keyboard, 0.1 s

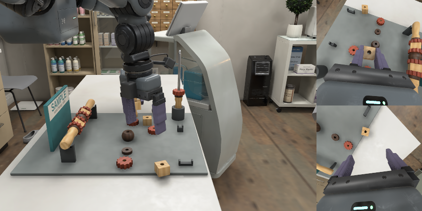R -33 291 635, 9 100 0, 72 -7 -69, 94. L -81 350 952, 11 68 -73, -99 0 -15, 33. Camera 476, 0 36 93, 100 0 0

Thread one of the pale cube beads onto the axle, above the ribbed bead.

L> d9 r19 w8 q3 x33
